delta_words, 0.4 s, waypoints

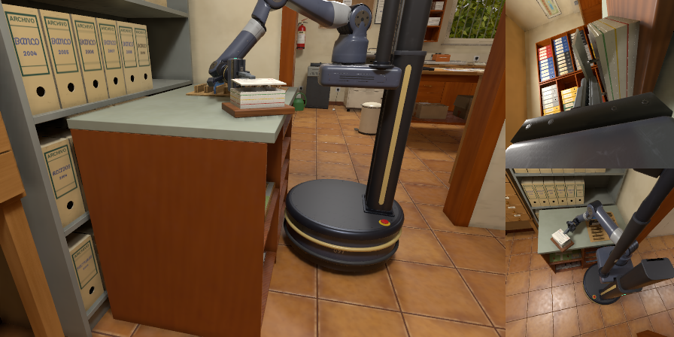R -4 89 999, 54 5 -84, -2 100 4, 3. Base. Camera 968, 1 38 93, 100 -1 0

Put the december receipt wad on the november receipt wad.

R left 1 down 3 away 2 close 3 B500500500
